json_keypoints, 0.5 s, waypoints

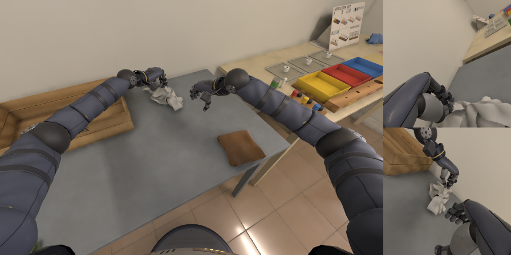R 620 -32 123, 16 13 -98, 76 61 20, 59, tips 15 10 124, 21 84 125, 4 84 125, -13 85 122, -28 87 109. L 781 139 103, 40 -23 -89, -76 45 -46, 0, tips 13 -39 124, 22 -53 126, 4 -53 125, -13 -53 122, -28 -55 109. Base. Head 0 50. Camera 127 0 545, 64 0 -77, 0 -100 0
{"right": {"points": [600.7, -47.3, 240.5, 589.7, -56.1, 114.9, 650.0, -7.6, 131.1], "thumb": [14.6, 9.7, 124.0], "index": [21.0, 83.7, 124.9], "middle": [3.9, 83.8, 125.0], "ring": [-12.7, 84.8, 121.7], "little": [-27.9, 86.6, 109.3]}, "left": {"points": [733.2, 167.4, 209.5, 773.5, 143.9, 98.5, 788.7, 134.8, 107.8], "thumb": [13.3, -38.9, 123.6], "index": [22.2, -52.7, 126.3], "middle": [4.0, -52.7, 124.7], "ring": [-12.7, -53.3, 121.8], "little": [-27.6, -55.2, 109.4]}, "base": [0.0, 0.0, 0.000], "head": [0.001, 0.873]}

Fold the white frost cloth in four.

{"right": {"points": [600.8, -47.4, 240.4, 589.8, -56.3, 114.8, 650.0, -7.7, 131.0], "thumb": [14.6, 9.5, 124.0], "index": [21.0, 83.8, 124.9], "middle": [3.9, 84.0, 125.0], "ring": [-12.6, 85.2, 121.7], "little": [-27.7, 86.3, 109.3]}, "left": {"points": [743.5, 164.2, 211.9, 768.9, 147.8, 94.1, 799.0, 128.5, 109.7], "thumb": [14.5, -30.5, 124.2], "index": [21.2, -62.9, 125.9], "middle": [4.0, -62.2, 125.5], "ring": [-12.7, -63.1, 121.8], "little": [-27.7, -65.2, 109.4]}}
